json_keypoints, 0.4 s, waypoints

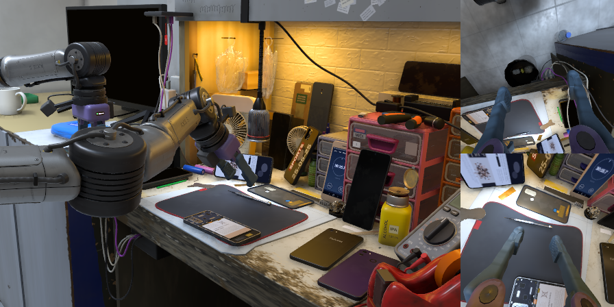R 768 -150 78, 65 5 -76, 8 -100 0, 48. L 525 45 110, 0 0 -100, 0 100 0, 100. Camera 111 -882 386, 63 73 -26, 76 -65 2
{"right": {"points": [690.2, -156.7, 168.9, 765.2, -116.3, 77.7, 770.9, -184.1, 77.8]}, "left": {"points": [524.7, 44.9, 230.1, 524.7, 105.0, 110.1, 524.7, -15.0, 110.1]}}

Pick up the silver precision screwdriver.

{"right": {"points": [733.7, -140.8, 129.9, 816.0, -96.6, 47.3, 824.1, -164.2, 47.2]}, "left": {"points": [524.9, 45.0, 229.9, 524.9, 104.9, 109.9, 524.8, -15.1, 109.9]}}
